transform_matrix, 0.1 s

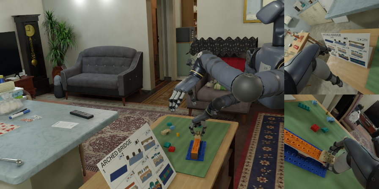R 415 -217 80, 6 0 -100, 96 -26 6, 30, tips 15 23 125, 24 68 126, 6 69 125, -10 43 56, -22 42 51. L 532 162 395, 0 0 -100, -91 -42 0, 96, tips 15 12 123, 21 -106 124, 4 -106 125, -13 -107 122, -28 -104 102. Base. Camera 628 1285 792, 7 -96 -29, -100 -5 -6
right matrix: 0.259 0.964 0.059 0.415 0.966 -0.259 -0.004 -0.217 0.012 0.057 -0.998 0.080; gripper: 0.030; thumb: 0.015 0.023 0.125; index: 0.024 0.068 0.126; middle: 0.006 0.069 0.125; ring: -0.010 0.043 0.056; little: -0.022 0.042 0.051
left matrix: 0.424 -0.906 0.001 0.532 -0.906 -0.424 -0.002 0.162 0.002 0.000 -1.000 0.395; gripper: 0.096; thumb: 0.015 0.012 0.123; index: 0.021 -0.106 0.124; middle: 0.004 -0.106 0.125; ring: -0.013 -0.107 0.122; little: -0.028 -0.104 0.102
base: 0.000 0.000 0.000

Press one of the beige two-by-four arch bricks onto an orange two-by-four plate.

right matrix: 0.257 0.965 0.058 0.414 0.966 -0.257 -0.002 -0.217 0.013 0.056 -0.998 0.082; gripper: 0.041; thumb: 0.015 0.015 0.125; index: 0.024 0.076 0.126; middle: 0.006 0.077 0.125; ring: -0.010 0.042 0.058; little: -0.022 0.041 0.052
left matrix: 0.424 -0.906 0.000 0.532 -0.906 -0.424 -0.001 0.162 0.001 0.001 -1.000 0.395
